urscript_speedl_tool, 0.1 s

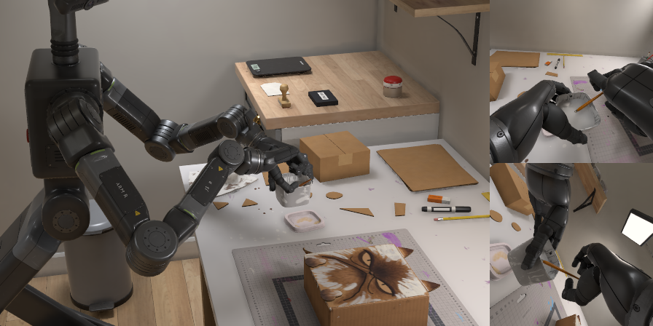R 115 858 1742, 67 74 -4, 58 -49 65, 14, tips 17 26 107, 17 67 108, 7 43 74, -10 42 63, -22 40 58. L 90 891 1803, 21 72 -67, -96 0 -30, 83, tips 15 6 124, 21 -92 125, 4 -91 125, -13 -88 122, -27 -87 109. Camera 1031, -1 42 91, 100 3 0

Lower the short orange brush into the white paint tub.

speedl(in_tool([-0.006, -0.002, -0.066, 0.00, 0.00, 0.00]), a=5) # right
rq_move(217) # right
set_thumb([0.000, 0.000, 0.000]) # right
set_index([0.000, 0.000, 0.000]) # right
set_middle([0.000, 0.000, 0.000]) # right
set_ring([0.000, 0.000, 0.011]) # right
set_little([0.000, 0.000, 0.000]) # right
speedl(in_tool([0.000, 0.000, 0.000, 0.00, 0.00, 0.00]), a=5) # left
rq_move(73) # left
set_thumb([0.000, 0.000, 0.000]) # left
set_index([0.000, 0.000, 0.000]) # left
set_middle([0.000, 0.000, 0.000]) # left
set_ring([0.000, 0.000, 0.000]) # left
set_little([0.000, 0.000, 0.000]) # left
